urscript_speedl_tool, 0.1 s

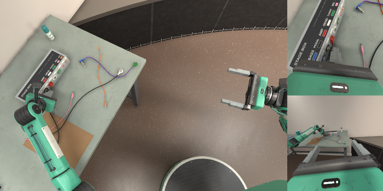R 291 712 265, -95 7 30, 29 -5 95, 110. L -448 922 311, -3 76 65, 93 27 -27, 0. Camera 959, -1 95 31, 100 1 0

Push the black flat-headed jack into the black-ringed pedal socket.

speedl(in_tool([0.000, 0.000, 0.001, 0.00, 0.00, 0.00]), a=5) # right
rq_move(0) # right
speedl(in_tool([0.000, -0.019, 0.007, 0.00, 0.00, 0.00]), a=5) # left
rq_move(255) # left
